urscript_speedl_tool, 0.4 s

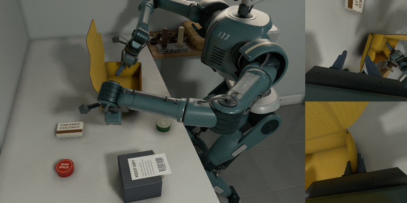R -139 695 1085, -50 87 -3, -4 1 100, 9. L -106 616 701, -3 82 57, -3 -58 82, 55. Base. Camera 718, 2 62 78, 100 -3 0

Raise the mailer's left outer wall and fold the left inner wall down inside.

speedl(in_tool([0.000, 0.000, 0.000, 0.00, 0.00, 0.00]), a=5) # right
rq_move(239) # right
speedl(in_tool([-0.001, 0.007, 0.121, -0.42, 0.00, 0.00]), a=5) # left
rq_move(128) # left
set_base([0.000, 0.000, 0.000])
